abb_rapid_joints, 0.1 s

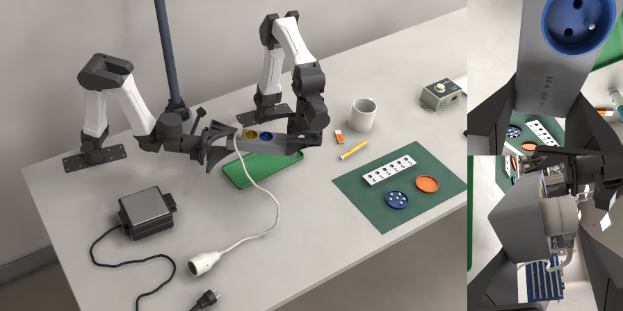R joints 52 11 149 -70 82 89, 281 93 155, 50 86 0, -2 1 100, 75. L joints 4 6 95 77 92 66, 346 243 136, 5 3 -100, -88 48 -3, 58. Camera 1353 -343 1288, -64 26 -72, 36 93 2
T_ROB_R: MoveAbsJ [52.2,10.6,149.4,-70.3,82.5,88.6], vmax, fine, tool0;
T_ROB_R: g_MoveTo 75.0;
T_ROB_L: MoveAbsJ [4.4,5.5,94.9,77.1,91.9,65.5], vmax, fine, tool0;
T_ROB_L: g_MoveTo 57.7;

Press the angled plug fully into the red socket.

T_ROB_R: MoveAbsJ [54.2,10.5,149.4,-70.1,84.5,88.3], vmax, fine, tool0;
T_ROB_L: g_MoveTo 47.7;
